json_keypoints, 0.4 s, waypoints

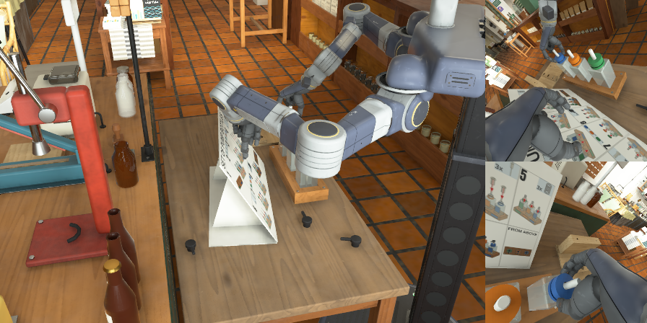R 448 -110 170, 0 0 -100, 99 -11 0, 37, tips 10 21 124, 24 72 125, 7 74 125, -10 42 56, -22 41 51. L 459 224 225, 0 0 -100, -7 100 0, 60, tips 15 -9 125, 24 -84 126, 7 -84 126, -10 -40 66, -21 -39 60. Base. Camera 34 1259 861, 34 -78 -52, -92 -39 -2
{"right": {"points": [447.7, -110.7, 290.3, 419.6, -107.0, 170.2, 476.6, -113.4, 170.4], "thumb": [9.6, 20.8, 123.9], "index": [24.1, 71.9, 125.2], "middle": [6.9, 74.4, 125.4], "ring": [-10.1, 42.1, 56.3], "little": [-21.7, 41.5, 51.2]}, "left": {"points": [459.5, 224.1, 345.2, 456.4, 263.8, 225.2, 462.4, 184.2, 225.2], "thumb": [15.2, -9.2, 124.6], "index": [23.8, -83.8, 125.7], "middle": [6.5, -84.2, 125.8], "ring": [-9.8, -40.0, 66.3], "little": [-21.4, -39.5, 59.6]}, "base": [0.0, 0.0, 0.000]}

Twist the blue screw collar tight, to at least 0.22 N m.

{"right": {"points": [446.5, -109.3, 290.2, 428.8, -100.6, 170.1, 465.3, -119.8, 170.4], "thumb": [21.3, 48.0, 116.6], "index": [21.8, 58.4, 121.4], "middle": [6.2, 59.7, 120.2], "ring": [-10.1, 43.1, 55.3], "little": [-21.0, 40.6, 51.9]}, "left": {"points": [459.7, 223.8, 345.0, 456.6, 264.0, 225.1, 462.5, 184.1, 224.9], "thumb": [15.7, -9.5, 124.6], "index": [23.8, -84.3, 125.7], "middle": [6.6, -84.4, 125.8], "ring": [-9.8, -40.0, 66.0], "little": [-20.9, -39.6, 58.9]}, "base": [-0.1, 0.1, -0.001]}
